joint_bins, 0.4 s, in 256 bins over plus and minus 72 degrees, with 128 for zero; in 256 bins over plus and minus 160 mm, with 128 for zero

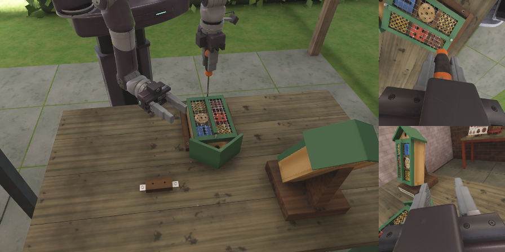R joints -15 41 81 62 0 -91 0, 506 -69 219, 96 26 -5, 26 -97 0, 46. L joints -12 20 31 106 -1 23 -83, 391 121 257, -1 1 -100, -99 10 1, 27. Torso joints 872. Base. Camera 1026 -342 763, -60 36 -71, 52 86 0

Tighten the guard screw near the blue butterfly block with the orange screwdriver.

128 128 128 128 128 128 128 124 125 147 118 102 129 145 160 47 128 128 128 128
